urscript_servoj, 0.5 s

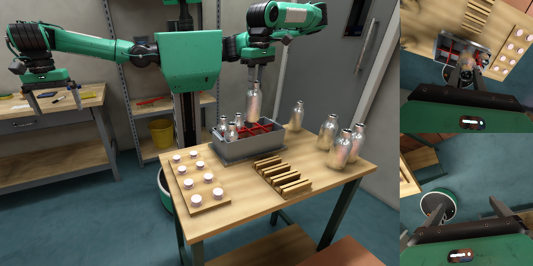R joints 5 105 -1 110 105 -89 19, 440 -537 257, 0 0 -100, 0 -100 0, 110. L joints 112 34 -97 103 -72 91 -97, 549 118 291, 0 1 -100, 25 -97 -1, 31. Torso joints 585. Base. Camera 1134 -253 466, -85 23 -48, 29 96 -4
servoj([0.0924, 1.8318, -0.0191, 1.9179, 1.8402, -1.5518, 0.3310]) # right
rq_move(0) # right
servoj([1.9478, 0.5888, -1.6971, 1.7984, -1.2524, 1.5882, -1.6951]) # left
rq_move(183) # left
set_torso([0.585])
set_base([0.000, 0.000, 0.0000])

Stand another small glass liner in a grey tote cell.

servoj([0.0949, 1.8311, -0.0211, 1.9193, 1.8400, -1.5519, 0.3319]) # right
servoj([1.9195, 0.5433, -1.7101, 1.7918, -1.2759, 1.5490, -1.6628]) # left
rq_move(206) # left
set_base([0.000, 0.000, 0.0001])
